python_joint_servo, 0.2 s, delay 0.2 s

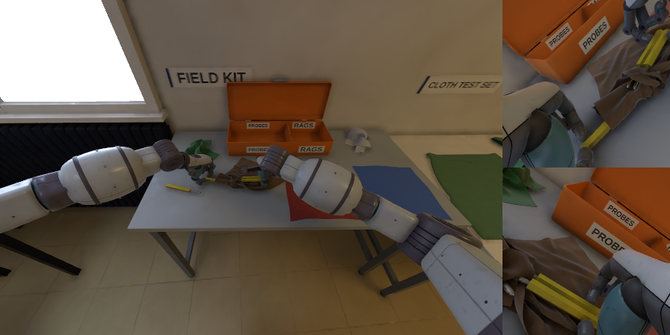R joints 69 33 -63 103 24 -78 59, 738 -53 825, 0 0 -100, 100 4 0, 13, tips 24 34 134, 26 80 136, 8 55 81. L joints 82 53 -79 100 55 -45 26, 744 207 824, 0 0 -100, -88 48 0, 2, tips 25 -41 133, 27 -71 135, 9 -56 79. Torso joints 482. Base. Head 0 45. Camera 196 0 1447, 71 0 -71, 0 -100 0
right.servo_j([1.208, 0.570, -1.102, 1.805, 0.415, -1.353, 1.025])
right.gripper.move(0.013)
right.move_thumb(0.024, 0.034, 0.134)
right.move_index(0.026, 0.080, 0.136)
right.move_middle(0.008, 0.055, 0.081)
left.servo_j([1.435, 0.933, -1.373, 1.752, 0.955, -0.792, 0.447])
left.gripper.move(0.002)
left.move_thumb(0.025, -0.041, 0.133)
left.move_index(0.027, -0.071, 0.135)
left.move_middle(0.009, -0.056, 0.079)
torso.move(0.482)
base.move(0.000, 0.000, 0.000)
head.move(0.001, 0.786)

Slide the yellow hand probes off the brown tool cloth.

right.servo_j([1.205, 0.583, -1.096, 1.808, 0.421, -1.344, 1.018])
right.gripper.move(0.000)
right.move_thumb(0.024, 0.038, 0.132)
right.move_index(0.027, 0.075, 0.134)
left.servo_j([1.435, 0.933, -1.373, 1.751, 0.955, -0.791, 0.445])
left.gripper.move(0.000)
left.move_thumb(0.024, -0.044, 0.132)
left.move_index(0.028, -0.067, 0.133)
left.move_middle(0.009, -0.056, 0.078)
